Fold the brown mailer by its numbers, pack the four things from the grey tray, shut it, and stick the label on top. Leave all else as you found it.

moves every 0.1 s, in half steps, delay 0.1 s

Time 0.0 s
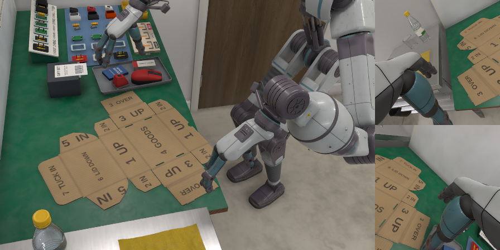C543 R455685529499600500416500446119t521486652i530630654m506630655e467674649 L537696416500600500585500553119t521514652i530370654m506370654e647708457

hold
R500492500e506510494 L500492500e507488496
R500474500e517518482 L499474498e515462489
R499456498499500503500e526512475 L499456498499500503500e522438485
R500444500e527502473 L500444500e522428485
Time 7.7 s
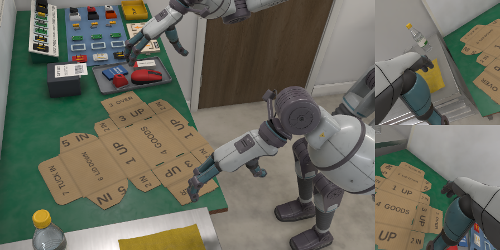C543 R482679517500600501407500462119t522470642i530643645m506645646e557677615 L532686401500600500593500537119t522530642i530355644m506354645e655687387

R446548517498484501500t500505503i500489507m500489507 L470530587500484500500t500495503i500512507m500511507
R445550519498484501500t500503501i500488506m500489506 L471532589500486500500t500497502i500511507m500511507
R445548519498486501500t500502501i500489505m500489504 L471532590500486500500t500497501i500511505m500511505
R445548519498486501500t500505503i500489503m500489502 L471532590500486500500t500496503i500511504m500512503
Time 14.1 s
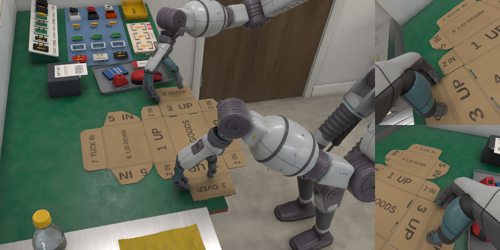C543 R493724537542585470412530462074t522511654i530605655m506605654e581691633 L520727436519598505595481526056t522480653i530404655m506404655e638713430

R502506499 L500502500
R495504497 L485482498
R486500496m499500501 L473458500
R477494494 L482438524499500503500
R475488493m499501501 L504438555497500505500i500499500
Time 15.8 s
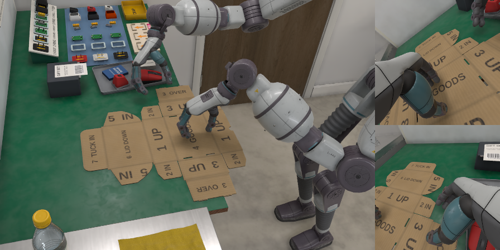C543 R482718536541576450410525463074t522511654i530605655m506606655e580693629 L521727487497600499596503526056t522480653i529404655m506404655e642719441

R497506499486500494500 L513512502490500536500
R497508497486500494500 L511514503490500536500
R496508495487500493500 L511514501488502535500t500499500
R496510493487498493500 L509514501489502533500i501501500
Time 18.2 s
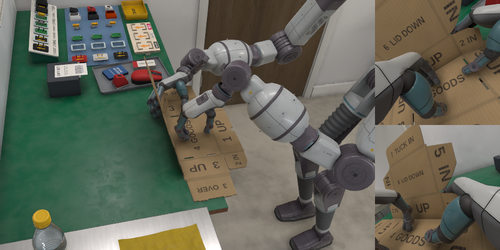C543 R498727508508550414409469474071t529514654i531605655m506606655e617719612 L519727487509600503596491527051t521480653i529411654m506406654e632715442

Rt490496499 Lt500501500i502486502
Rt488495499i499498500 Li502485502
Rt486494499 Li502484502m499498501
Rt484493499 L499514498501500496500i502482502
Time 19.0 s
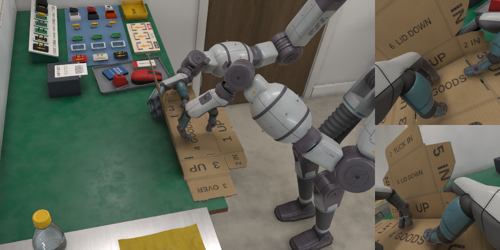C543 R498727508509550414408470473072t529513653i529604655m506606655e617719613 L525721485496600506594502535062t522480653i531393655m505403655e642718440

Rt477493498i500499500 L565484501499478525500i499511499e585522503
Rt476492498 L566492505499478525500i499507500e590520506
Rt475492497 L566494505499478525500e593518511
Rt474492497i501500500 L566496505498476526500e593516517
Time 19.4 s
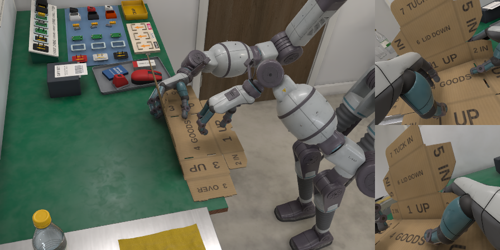C543 R498727507509549413408470474072t527513654i529604655m506606655e617719612 L539717486475597505585519550056t522480653i530404655m506404654e662723442

Rt473491496 L564502503498476526500
Rt473491496 L561510506495478525500
Rt472491496 L555520508493478525500
Rt472491495 L549530510489480526500e588498519
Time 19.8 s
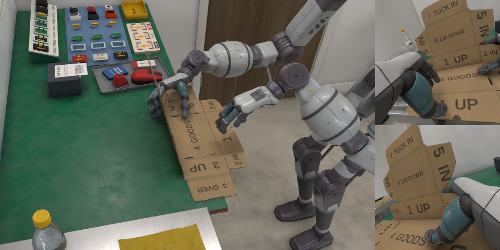C543 R498727507509549413408471474072t526513653i530605655m506606655e617719612 L551718486457590496570536562056t522480653i530404655m506404654e683725447

Rt471491495 L536542508485482528500e575496512
Rt470490495 L523550506483484526500e558496511
R500524500t483494498m500499499 L506556505480488525500
Rt494503500i500495500m500497499 L489550504479490525500
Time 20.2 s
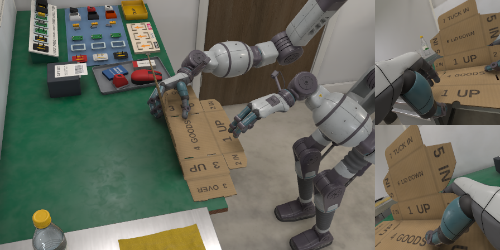C543 R498727507509549413408471474073t525512653i530605655m506605655e617719612 L557727487441578480553556564056t522480653i530404655m506404654e695724449

Rt496509500i500491500m500496499 L468536497480492523500
Rt496509500i500492500 L453510491486494517500
Ri500493500m500496500 L461472489501502497500e466504500
Rt492503500i500496500 L477444488517508480500e474502496
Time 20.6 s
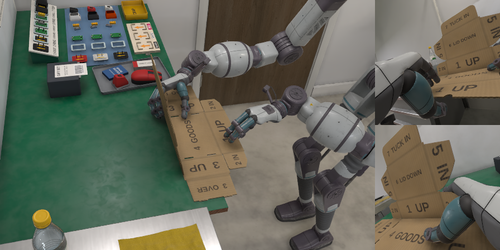C543 R498728508509550414408470473061t530519653i530599655m506602654e617719612 L550730486433569470543568560056t522480653i530404655m506404654e690725451

Rt491499500i500498500 L479438488521512475500t500499500e467502494
Rt491497500i500499500 L469448489521514475500e453502491
Rt491495500i500499500 L459458488520518475500t501497500e440498481
Rt491494500i500499500m500501501 L455466489518522476500t502496500e433494473
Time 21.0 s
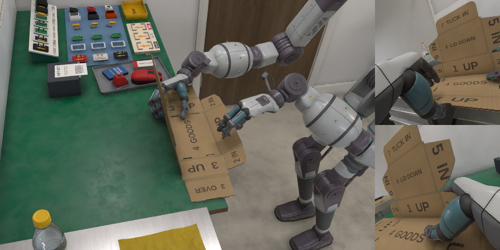C543 R498728507508549413409469474058t531521653i530599655m506599654e617720612 L543718484447584490562547563058t519483653i530404655m506404654e681726448

L448472487516524476500t503495500e427492466
Rt491494500i501500500 L441476487516524478500e419488462
L437484486513524481500t504494500e418482458
L433492485510524484500t504493500e424480458
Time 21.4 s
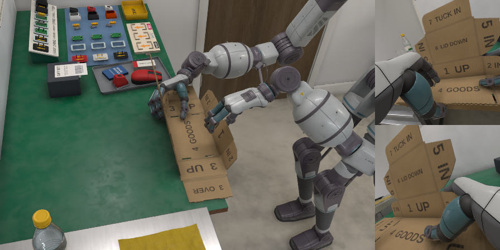C543 R498728507508549413409469474059t530521653i530600655m506600655e618720612 L532713482461592507579530553058t519483653i530404655m506404654e664723440

Ri500499500 L426504483507518489500t505493500e432480469
L435514485505512494500
Rt491493500i500499500 L489504499t504493500
L543492512500502500500
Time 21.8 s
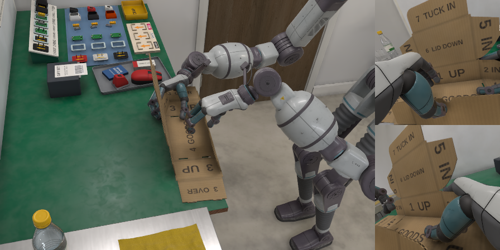C543 R497728507508549413409469474060t531521653i530600655m506600655e618720612 L522714481467593514586523546055t522479653i530404655m506404654e655720435

L564498510492508500500
L560512498485516500500e552488452
L557520489481520500500t501499500e553480435
L551522488481520500500
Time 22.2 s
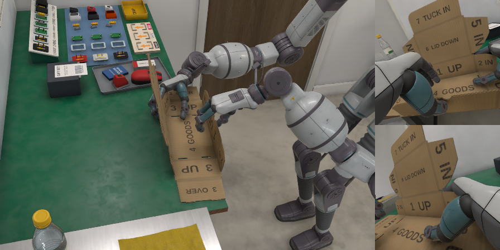C543 R498728507507549413409468474060t531520653i530601655m506600655e618720612 L534714481468594510589527537051t524476653i530404655m506404654e665718427

L531516492487514500500t499502500
Lt498504500
L500502500
Lt498503500
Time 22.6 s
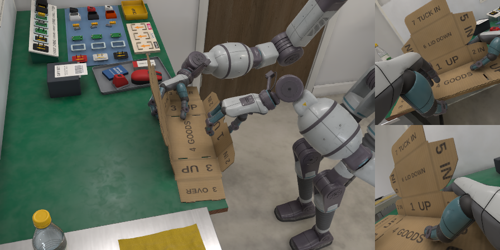C543 R498728507508549413409469474060t531520653i530601655m506600655e618720612 L539716480468595505592529527053t523478653i530404655m506404654e669716422

L500502494500502500500
R502514499 L500514466494512502500
R502516499 L500526439488524502500
L501532422486530502500
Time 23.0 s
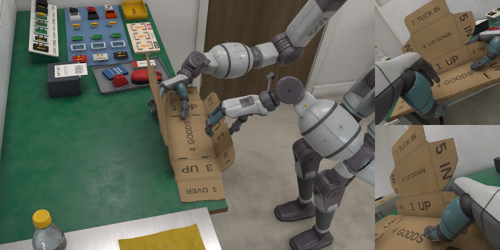C543 R498729507508549413409469474061t531520653i530601655m506600655e618720612 L539719474468595503593531517055t522480653i530404655m506404654e672711413

L502532418487530504500e539422390
L499530410489528504500
L494520408492528502500
L474498435496530501500
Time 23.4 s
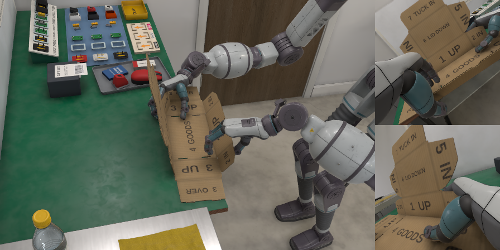C543 R498729507508549413409469474060t531520653i530601655m506600655e617720612 L539725458466594502594534497055t521480653i530404655m506404654e679694391

L456476472500532500500
L446468500502534499500
L446470515503534501500
L454472527503532501500
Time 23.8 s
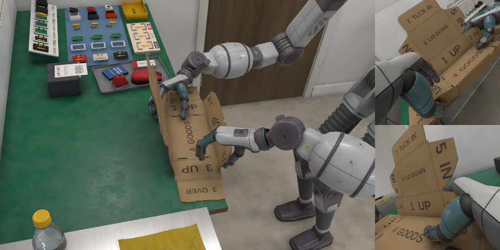C543 R498729507508549413409469474060t532520653i530601655m506600655e617720612 L529719454467594510589535471057t521482654i530404655m506404654e667681380

L465474536502530499500t500498500
L479476548501528496500
L492480557500526492500t500497500
L506486559498522486500
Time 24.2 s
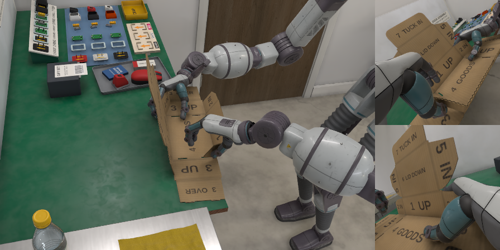C543 R498729507508549413409469474060t532520653i530601655m506600655e617720612 L525714464472595516582532453057t520481654i530404655m506404654e655674377

L516494558499516482500t501497500
L520504552499514475500t502497499
L524516545499514469500t502498499e449490510
L528530537500510466500e453494510
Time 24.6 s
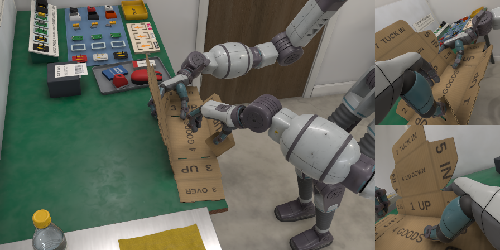C543 R498729507508549413409469474060t532520653i530601655m506600655e617720612 L529715474487598517580520444054t520478653i530404655m506404654e644672379

L525530532503504468500t502500500
L493480517504494478500
L456420495505484490500t502502501
L457414461506476494500
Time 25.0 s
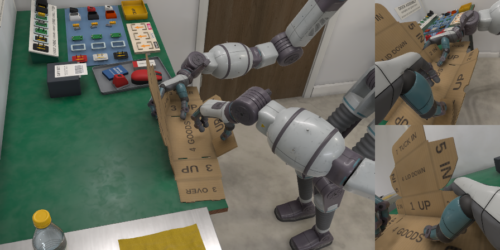C543 R498729507508550414409469474060t532520653i530601655m506600655e617720612 L530711479506598519584505446054t522478653i530404655m506404654e635671381

L476440428511474495500t500501501
L501470401513474496500t499501500
L516492390513476496500
L513506387515474495500e579466459
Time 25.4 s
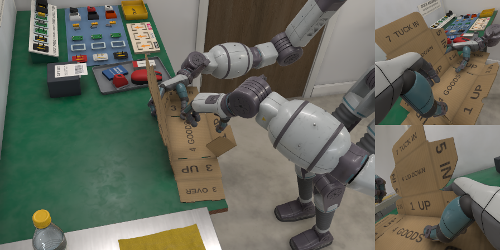C543 R498729507508550414409469474060t532520653i530601655m506600655e617720612 L529702461505596528593506463055t522480653i530404655m506404654e645665374

L502512391517470495500
L484522402517468495500
L470534417518468497500
R502514499 L452542427516468497500
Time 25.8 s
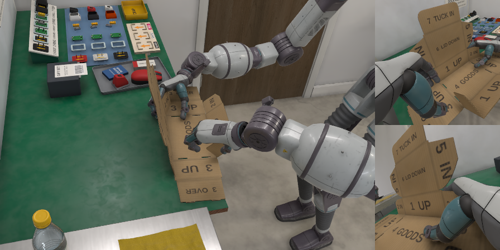C543 R498729507508549413409469474060t532520653i530601655m506600655e617720612 L526706440501591542599505486056t522480653i530404655m506404654e657662369

L437548438516470497500
L414552459515474500500
L407554489513480500500
L432546544505490503500e446542542
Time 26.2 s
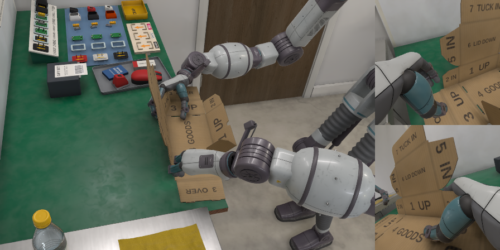C543 R498729507508550414409469474060t532520653i530601655m506600655e617720612 L511715431494586551600504504056t522480653i530404655m506404654e649670375

L472532584496498508500e470534532
L520508573486506515500
R504514499501500504500 L557490541477512522500
R504512499 L561484527474514525500
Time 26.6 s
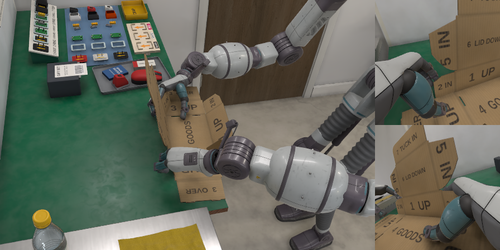C543 R498729507508549413409469474060t533520653i530601655m506600655e617720612 L509720444488588547599511504056t522480653i530403655m506404654e651673378

L550492539474514523500
L530500551473514521500i500502500
L514502560473510521500
L500504567472502517500i501502500
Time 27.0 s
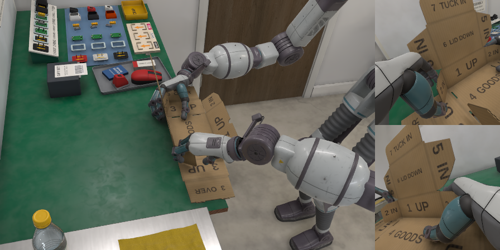C543 R498729507508549413409469473061t533519653i530600655m506600655e618719612 L518718453474592528595530490055t522480653i529404655m506404654e658677379

L487504567472494511500
L480504556475482506500i501500499
L476506545478474503500
L473506540482468501500
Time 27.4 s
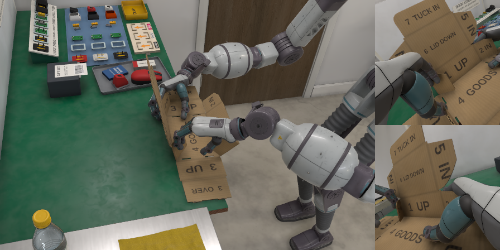C543 R498729507508549413409469473061t533519653i530600655m506600655e617719612 L515718463467594508594534495054t522480653i530406654m506405654e652692392

L475504533488466502500i501498500m500499501
L495482518499478498500i500499501e475528541
L515454502507492496500e492492494
L524440490509498495500e499478475
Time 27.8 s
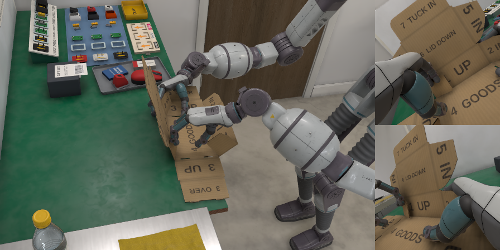C543 R498729507508549413409469474062t533519653i530601655m506600655e617720612 L513715467466594500594534509055t522480653i530405654m506404655e648699401

L523446493511500495500e501482477
L511468496e500490485
L502490499e500496494
L498502501500500500500
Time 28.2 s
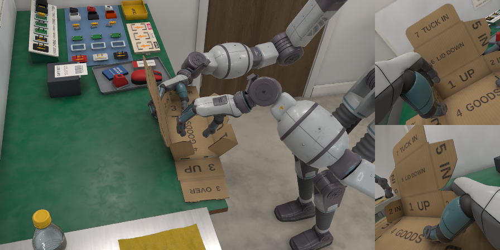C543 R498729507508549413409469474061t533519653i530601655m506600655e618720612 L518706466469595505595531511055t522480653i530404655m506404655e648696398

hold
L500502500
L499500498
hold
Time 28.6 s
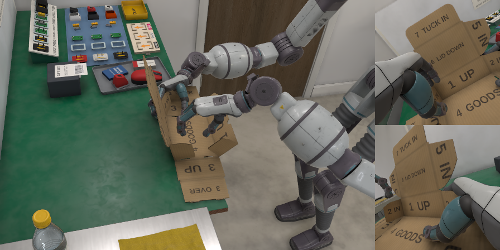C543 R498729507508549413409469474061t533519653i530601655m506600655e618720612 L518706466468595505594531511055t522480653i530404655m506404655e648696398

hold
L499502496
hold
hold
hold
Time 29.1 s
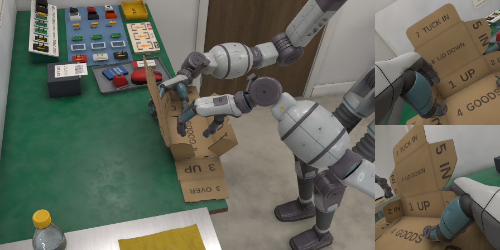C543 R498729507508549413409469474061t533519653i530601655m506600655e618720612 L518706466468595505594531511055t522480653i530404655m506404655e648696398

L506498494508496498500t500503500i500497500m500497500
L517496488517492493500t500507500i500493500m500494500
L522494485520490492500t500510500i500490500m500491500
L521494485519490494500t500511500i500489500m500489500
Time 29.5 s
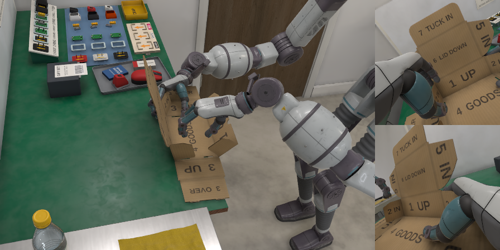C543 R498729507508549413409469474061t533519653i530601655m506600655e618720612 L520705464471595512595527517064t521484653i530400655m506400655e651696397

L519494486519490492500t500511500i500489500m500489500
L521496485519490492500t500511500i500489500m500489500
L520494483519490494500t500511500i500489500m500489500
L522496483521488494500t500512500i500489500m500489500
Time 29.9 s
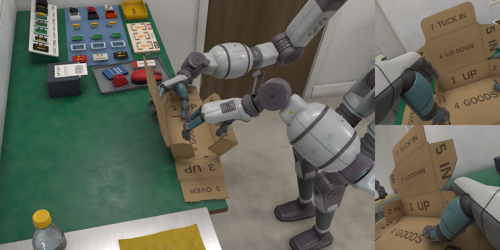C543 R498729507508549413409469474061t533519653i530601655m506600655e618720612 L525704462475594523594519527092t521498653i530385655m506386655e656696396

L524500482523488493500t500511499i500490499m500489499
L526504484525490494500t500510498i500492499m500489499
L529510487526490496500t500510497i500490497m500489498e551500490
L532518488527490500500t500511495i500489495m500489496
